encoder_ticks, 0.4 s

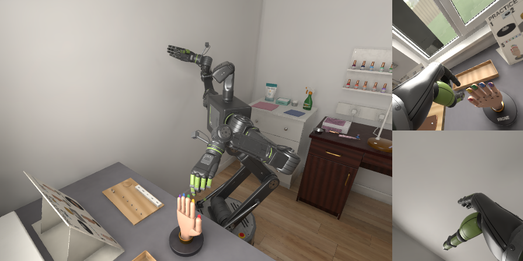R joints 28 112 51 136 -114 80 -19, 274 -279 672, 88 39 27, 37 -92 13, 96, tips 15 -12 123, 21 106 124, 4 106 125, -13 107 122, -28 104 102. L joints 112 104 -86 117 -123 85 -127, 365 569 272, 18 13 -97, -70 -68 -22, 6, tips 15 -32 124, 15 -62 125, 7 -44 69, -10 -41 61, -22 -40 55. Torso joints 353. Base. Camera 536 1161 789, -25 -87 -42, -96 27 1
2371,3327,2627,3596,755,2963,1833,96,15,-12,123,21,106,124,4,106,125,-13,107,122,-28,104,102,3321,3229,1075,3384,650,3010,598,6,15,-32,124,15,-62,125,7,-44,69,-10,-41,61,-22,-40,55,353,0,0,2048

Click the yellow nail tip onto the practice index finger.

2371,3328,2627,3594,756,2962,1832,96,15,-12,123,21,106,124,4,106,125,-13,107,122,-28,104,102,3411,3416,1135,3467,779,2941,517,19,15,-22,124,15,-70,125,6,-44,72,-10,-41,64,-22,-40,58,352,0,0,2048
